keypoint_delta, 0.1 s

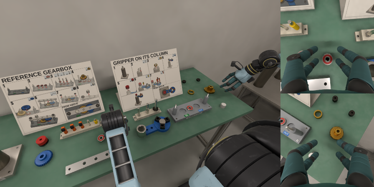R 497 479 609, -39 88 28, 57 0 82, 46, tips 19 -32 131, 19 31 131, -19 31 131, -19 -31 131. L -129 540 360, -14 88 45, 96 0 29, 47, tips 19 32 131, 19 -31 131, -19 -31 131, -19 31 131. Base. Camera 588, -2 66 75, 100 3 0

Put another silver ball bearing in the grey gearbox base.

R500500500503500504498500497t500500500i500500500m500500500r500500500 L500518500494499500505499503t500500501i500499500m500499500r500501500 B500500500
